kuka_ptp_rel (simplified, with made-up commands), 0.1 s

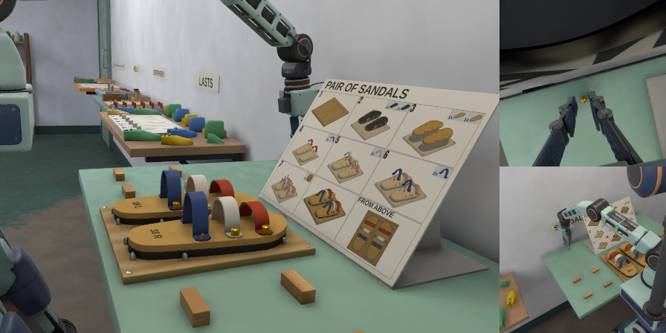R joints -15 68 -4 52 1 51 14, 726 150 48, 17 -1 -99, -1 -100 0, 24. Torso joints 398. Base. Camera 122 -788 283, 42 88 -23, 91 -42 5

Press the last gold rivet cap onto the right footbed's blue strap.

PTP_REL {A1 0.00, A2 0.14, A3 0.00, A4 -0.23, A5 0.00, A6 0.12, A7 0.00}
